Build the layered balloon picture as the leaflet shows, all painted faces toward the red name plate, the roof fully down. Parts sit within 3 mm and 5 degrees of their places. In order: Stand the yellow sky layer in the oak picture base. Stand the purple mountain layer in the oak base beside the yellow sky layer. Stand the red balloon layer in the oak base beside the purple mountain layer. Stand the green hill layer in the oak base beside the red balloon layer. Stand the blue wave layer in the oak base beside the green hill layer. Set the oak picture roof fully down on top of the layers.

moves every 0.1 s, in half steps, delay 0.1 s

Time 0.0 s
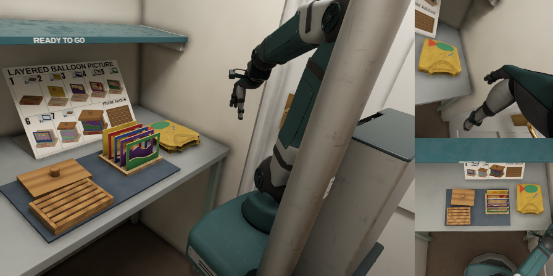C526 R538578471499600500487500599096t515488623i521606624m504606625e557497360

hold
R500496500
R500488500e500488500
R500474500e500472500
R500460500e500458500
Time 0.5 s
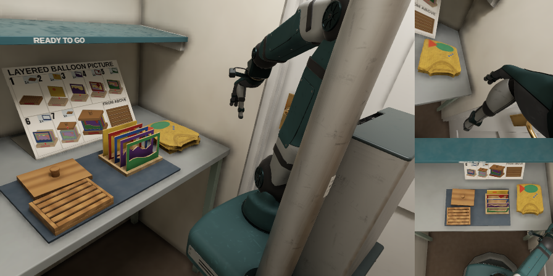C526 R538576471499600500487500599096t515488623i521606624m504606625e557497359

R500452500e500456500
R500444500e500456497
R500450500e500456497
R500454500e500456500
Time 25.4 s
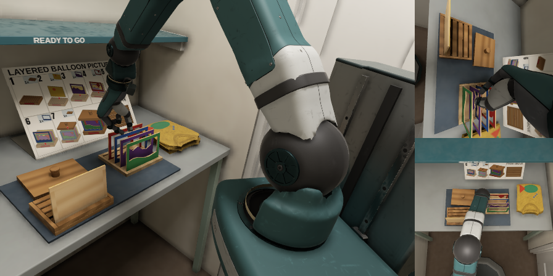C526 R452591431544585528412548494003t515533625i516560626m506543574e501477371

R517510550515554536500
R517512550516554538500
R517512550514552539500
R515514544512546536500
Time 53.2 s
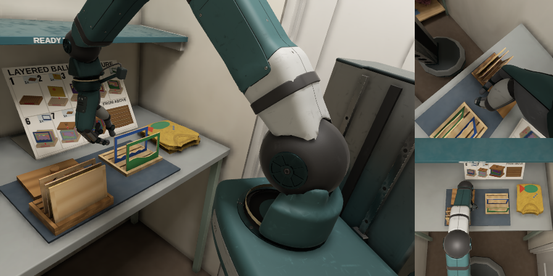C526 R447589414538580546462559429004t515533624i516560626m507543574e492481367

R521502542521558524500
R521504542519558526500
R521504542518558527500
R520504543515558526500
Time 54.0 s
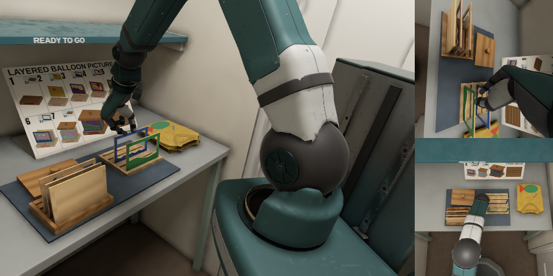C526 R455590429541585532411545495004t515533624i516560626m507543574e504474369

R525512544512554536500
R525512544510554537500
R527512542510552537500
R524512539509546536500
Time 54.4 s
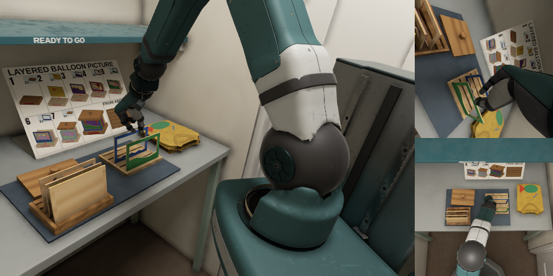C526 R460593439528593524409518538004t515533624i516560626m507543574e508473371

R521512534508538531500
R518510527505528524500
R512508516505518516500
R507504510
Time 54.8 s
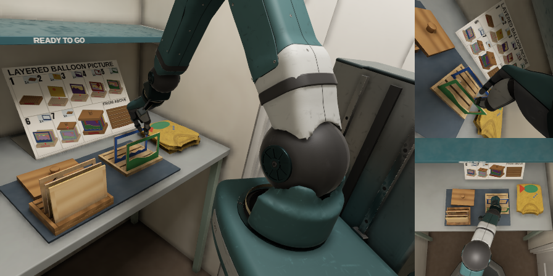C526 R463595445516596522419500559004t515533624i516560626m507543574e510474374

hold
R500500500500500500500
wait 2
R502510499
R502522499
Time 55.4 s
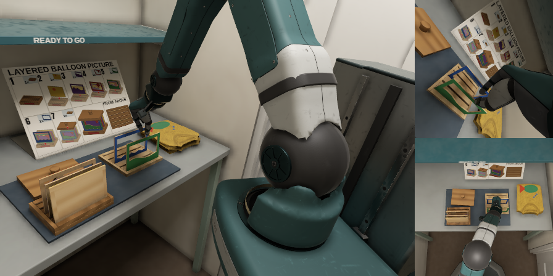C526 R463596446513596523422496562004t515533624i516560626m507543574e510475375

R502530499
R500530500
R500522500
R500516500
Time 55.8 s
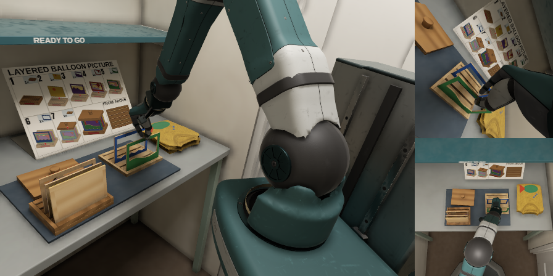C526 R464600446513596523422496562004t515533624i516560626m507543574e508477378

R500508500
hold
hold
Rt500505500i501494500
hold
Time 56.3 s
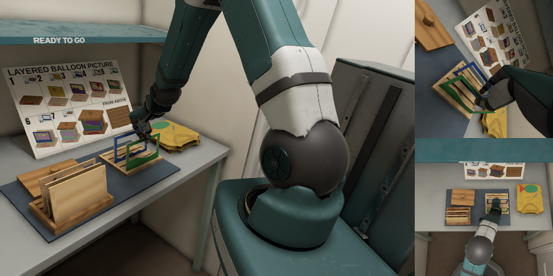C526 R464603446513596523422496562004t515533624i516560626m507543574e508478379

Rt500505500i501494500
Rt500505500i500494500
R496496495i500496500
R490488487498500501500t501504498i501495498m500500499
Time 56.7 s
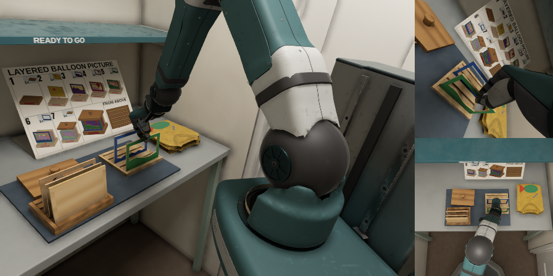C526 R464603446513596523422496562000t515537625i516555626m507543574e508478379

R484482479497500502500t501507497i501492497m500500497
R481480474495500504500i501493497
R480482473495500504500t500508498i501492498m500500497
R478482471495500504500m500500497
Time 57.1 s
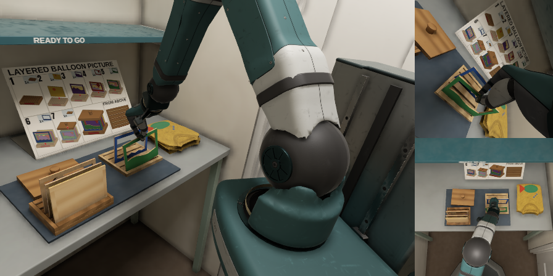C526 R461601443512597522422496562000t515538624i516553626m507543572e508476376

R478484471495500504500t501508498m500500497
R480486473494500502500
R483482478494500502500m500500497
R490474487
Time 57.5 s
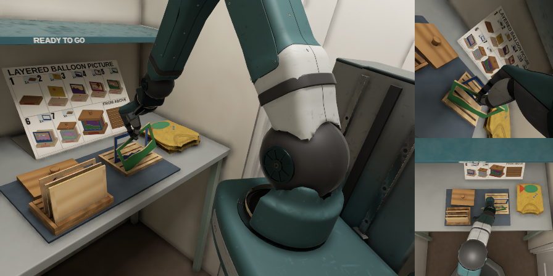C526 R457597437509598518422496562000t515538625i516553626m507544569e508474372

R496468495
R499468498m500501498
R499478498
hold
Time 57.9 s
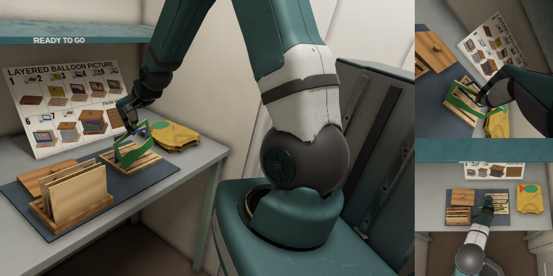C526 R456591435509598516422497562000t515538625i516553626m507544566e510471368

R500498500
hold
hold
R497498492498492494500
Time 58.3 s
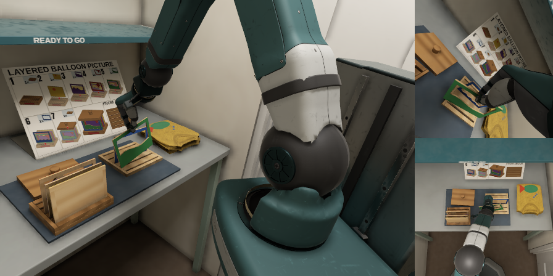C526 R456590435509598516422497562000t515538625i516553626m507545565e510470368

R491498482496484485500
R486496471495472476500
R485496464493464470500
R483496460492458466500
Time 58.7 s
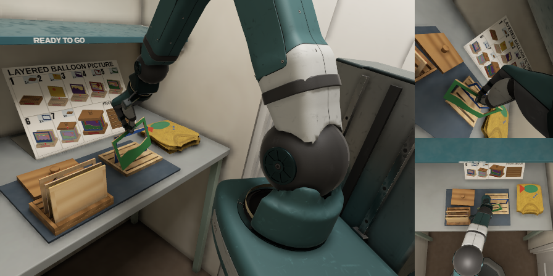C526 R454590431516597516416506554000t515538625i516553626m507545565e509470366

R482496459490456467500
R482496459489456468500
R482496459490456470500
R480496460488454471500
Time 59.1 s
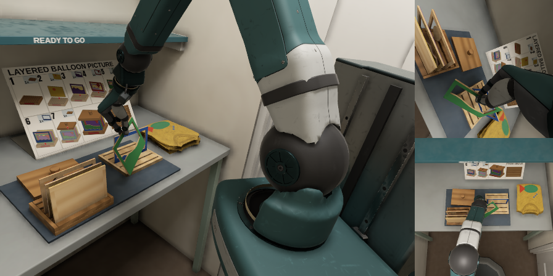C526 R452589423534592518408529525000t515538625i516553626m507545565e506470364

R480496460488454471500
R480498460490452473500
R480498463489452476500
R480496467489452476500
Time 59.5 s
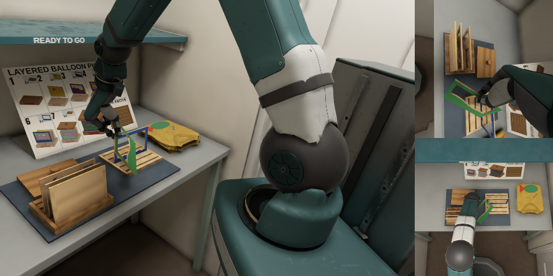C526 R449588416544586525412548492000t515538625i516553626m507545565e502472364

R479496468488452477500
R480498470486450478500
R480498473487450480500
R478496477486450481500
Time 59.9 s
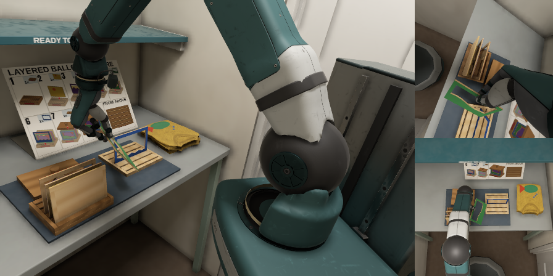C526 R445587409548581534430559459000t515538625i516553626m507545565e496476363

R477496482485450484500
R475496484485448484500
R475498486485448486500
R475496486483448488500
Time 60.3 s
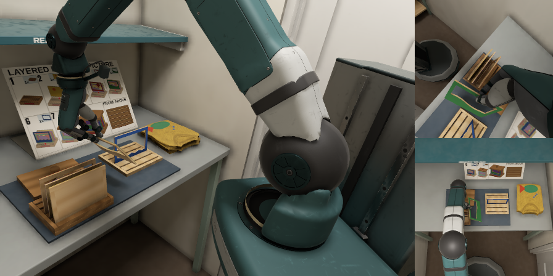C526 R440586406543579543458560433000t515538625i516553626m507545565e489480363

R474498489483450488500
R474498489482450489500
R473500490480450490500
R474500489478450491500
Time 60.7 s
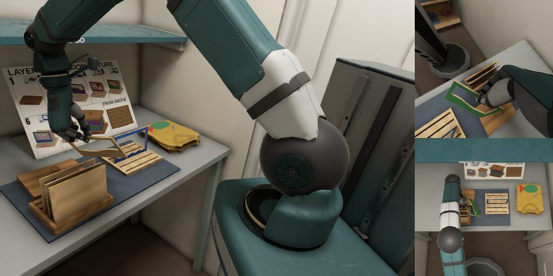C526 R434586403533581548491553416000t515538625i516553626m507545565e483486364

R476502488477450490500
R476504485476452491500
R480506483474452489500
R483508478473454490500
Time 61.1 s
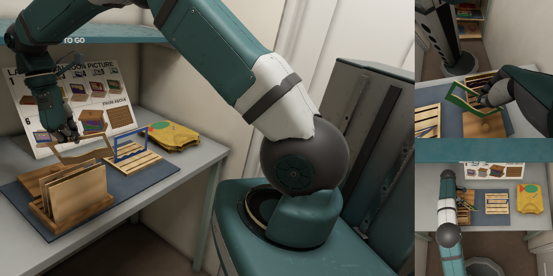C526 R429586401523587544525539411000t515538625i516553626m507545565e477493364

R485510474472454489500
R487514470469456488500
R489518468469458488500
R492518469472462489500
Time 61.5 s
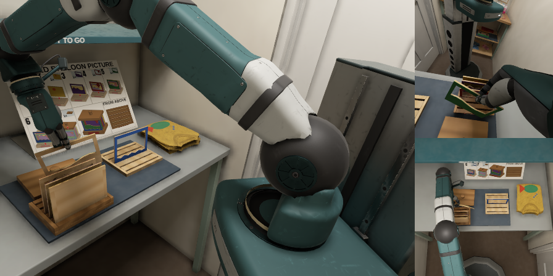C526 R426588395517593532556518419000t515538625i516553626m507545565e472501364

R496516471474468489500
R498512477480478493500
R499508486486486495500
R500504493
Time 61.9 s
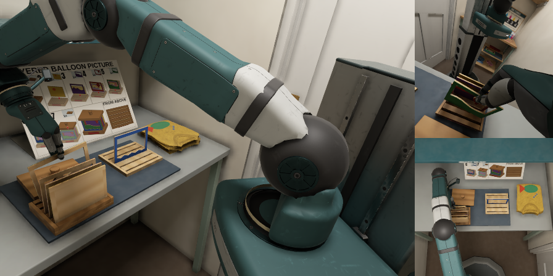C526 R424592389518597518574499432000t515538625i516553626m507545565e467509363

R500502497497498500500
hold
R500500500500500500500
hold
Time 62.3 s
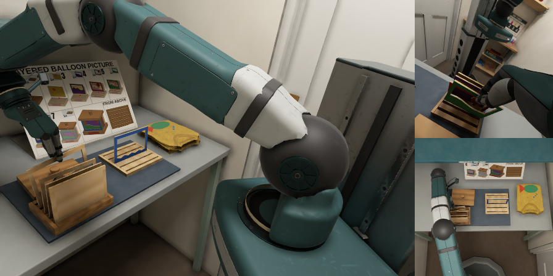C526 R424592388518597516576497435000t515538625i516553626m507545565e467510362

R502502503502504499500
R504506505504506499500
R504508505504506499500
R501508502
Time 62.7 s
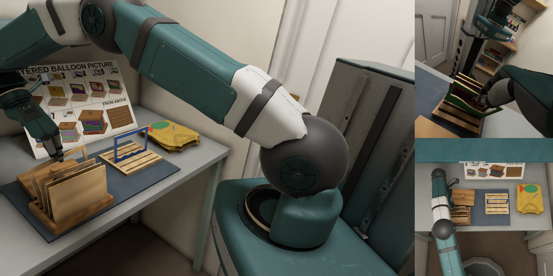C526 R425593389519597517575497433000t515538625i516553626m507545565e467510363

R500510500
R500512500
R500512500
R500510500
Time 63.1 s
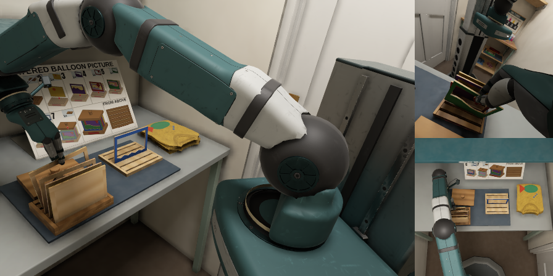C526 R425595389519596518574498432000t515538625i516553626m507545565e466511363

hold
R500502500
hold
hold
R495502494502500499500
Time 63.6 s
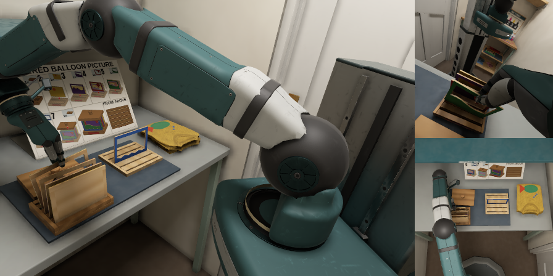C526 R425596389519597518574498432000t515538625i516553626m507545565e466512363

R492504489
R491506492
R497508500
R506510508
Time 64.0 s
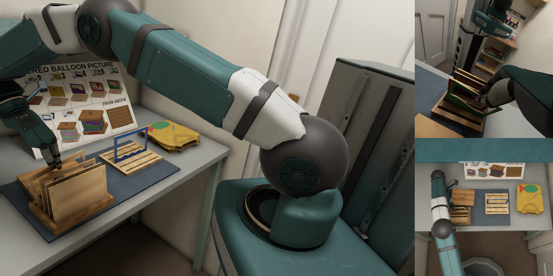C526 R423597387520596519574498433000t515538625i516553626m507545565e465513362

R510510513498500501500
R510508513497500502500
R510508513
R508508511498500501500
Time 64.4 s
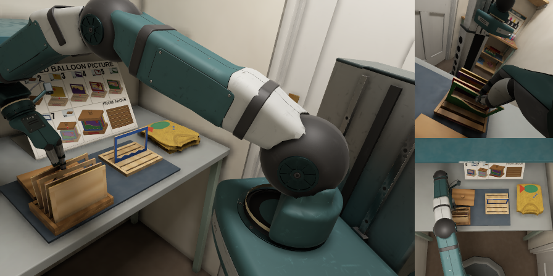C526 R425599390519597517574498432000t515538625i516553626m507545565e466514364

R507508510498500501500
R505506506
hold
hold
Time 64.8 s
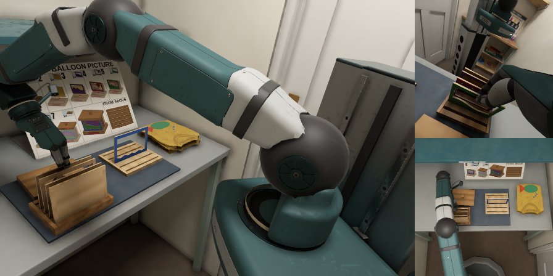C526 R426600391518597516574498432000t515538625i516553626m507545565e466514365

R498500501499500498500t502506498i501495498
R497500502498500497500t500502499i500498499
R497500502496500495500t500499500i500501500
R497496500t500498500i499504501
R497484500499500498500t500496500i499509502
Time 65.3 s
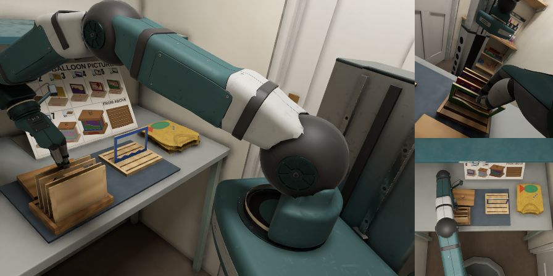C526 R426600392520597515574495433000t514536625i517551625m507545565e466516366

R500472500t500502499i499504500m500499502
R501466502503504500500t500497500i499508500m500499503
R504466505508508501500t500499500i499506499m500500506
R508470514516518505500t501498500m500500506
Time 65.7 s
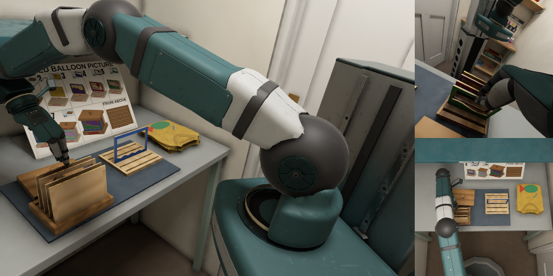C526 R426596392521597515573495432000t514535625i516555627m507544566e466514365

R514476525527530510500t501500500m500500505
R518482534534542512500i500501500
R517488540537548512500m499500502
R517490542537552512500
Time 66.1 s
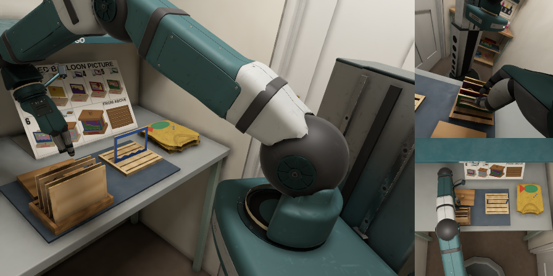C526 R428591397520594528558512420004t515533625i515560625m507544573e471504366

R516492541535552514500
R518494541534554515500
R517496542532554516500
R517498542530554517500
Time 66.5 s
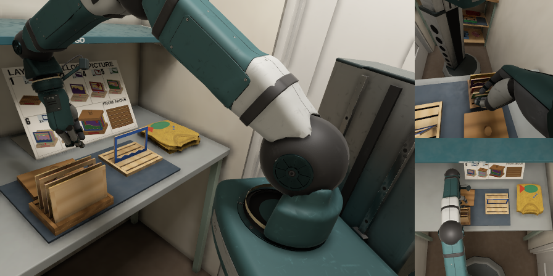C526 R431589405523588541528534410004t515533625i516560626m506544574e478496368

R515498544528556517500
R517500542526556518500
R516502545524558519500
R516500545523558520500
